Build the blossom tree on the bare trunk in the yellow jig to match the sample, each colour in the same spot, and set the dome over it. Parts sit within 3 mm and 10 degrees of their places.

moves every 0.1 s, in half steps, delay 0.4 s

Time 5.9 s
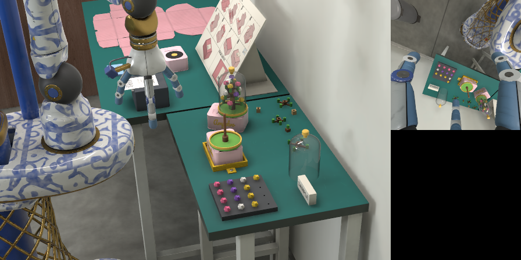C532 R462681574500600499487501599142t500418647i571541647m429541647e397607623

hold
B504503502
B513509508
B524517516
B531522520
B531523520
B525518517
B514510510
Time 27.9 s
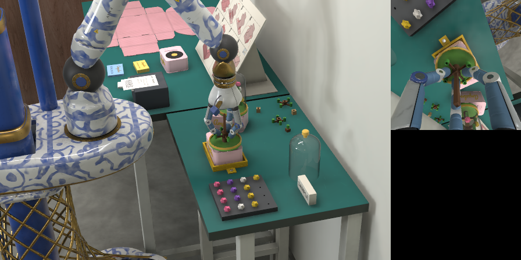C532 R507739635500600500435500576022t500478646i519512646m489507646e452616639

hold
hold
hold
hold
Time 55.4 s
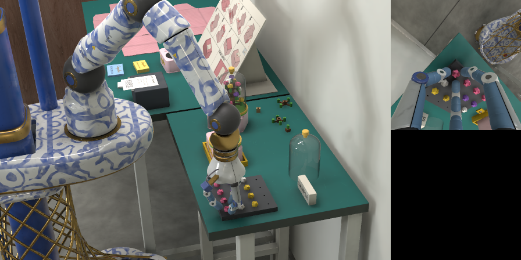C532 R504753570500600500454500589023t500480646i517510647m483510646e461631605

hold
Rt500505500i496497500m504498500
Rt500505500i495497500m504497500
Rt500505500i495497500m504497500
Rt500502499i496498498m503498498
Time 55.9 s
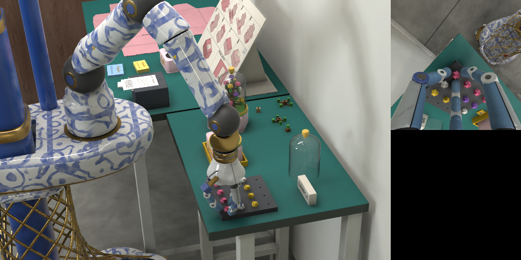C532 R504754570500600500454500589019t500482647i515509647m485509647e461631605

Rt500502498i495497497m504498497
hold
Rt500503498i496498497
hold
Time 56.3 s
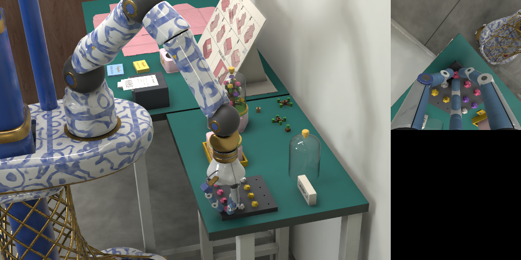C532 R504754570500600500454500589013t500486647i513507648m487507648e461631605

hold
R499482503
R499466507
R498456523
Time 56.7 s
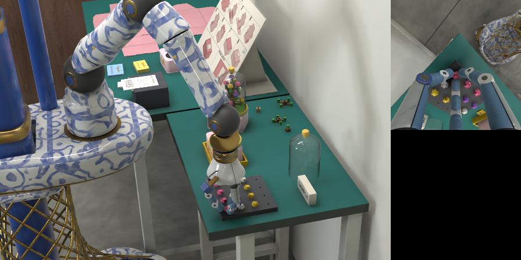C532 R504754570500600500454500589013t500486646i512507647m487507646e461631605

R495456542
R494454567
R492452586
R490450595
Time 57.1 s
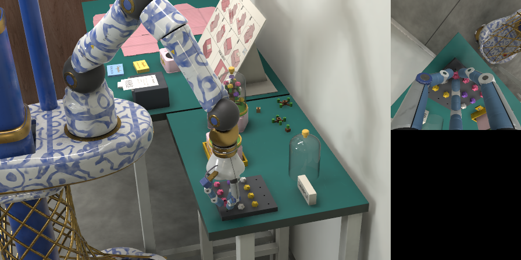C532 R504748572500600500454500589013t500486646i512507646m487507646e458628607

R490450595
R490450597
R489450598
R489450598
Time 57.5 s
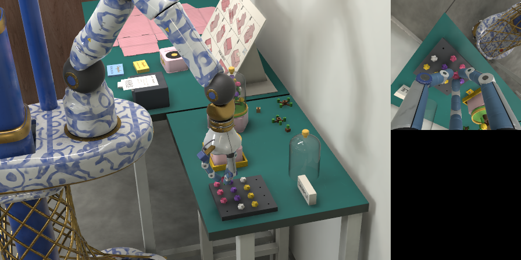C532 R503740586501600499454501589013t500486646i512507646m487507646e454621615

R490450595
R491454590
R491460584
R494478567
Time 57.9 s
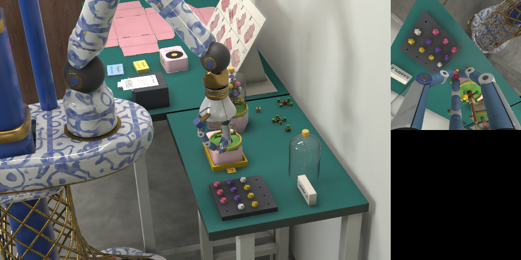C532 R501729607501600499454501589013t500486646i512507646m487507646e444614627

R496500548
R498528529
R499546516
R500544504
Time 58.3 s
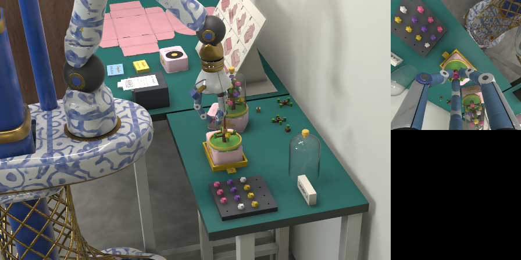C532 R499720625501600499454501589013t500486646i512507646m487507646e435609635

R498534501
R500520500
R500508500500500500500
hold
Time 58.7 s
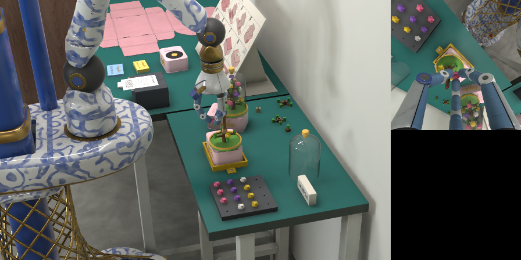C532 R499727631500600500454500589013t500486646i512507646m487507646e437610636

hold
R500502500
R501506502
R501510502
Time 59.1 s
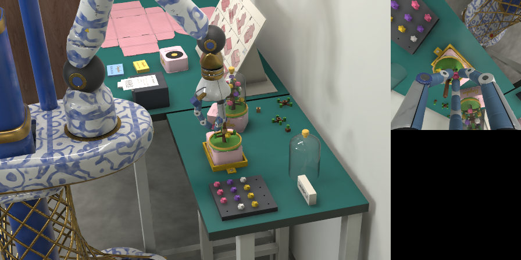C532 R499730631500600500454500589013t500486646i512507646m487507646e440611636

R501510502
R500512500
R500512500
R500512500
R499510503t500502499i497498499m503499499
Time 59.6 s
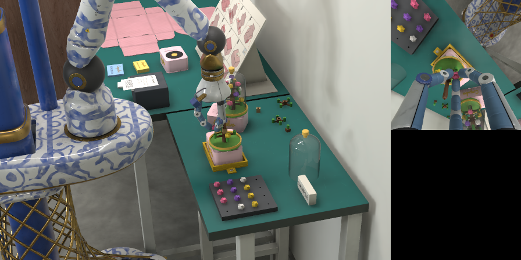C532 R499731631500600500454500589013t500486646i512507646m487507646e441611636

Rt500501500i499499500m501500500
Rt500499500i501500500m499500500
R500500500t500498500i501501500m499501500
Rt500498500i502501500m498501500
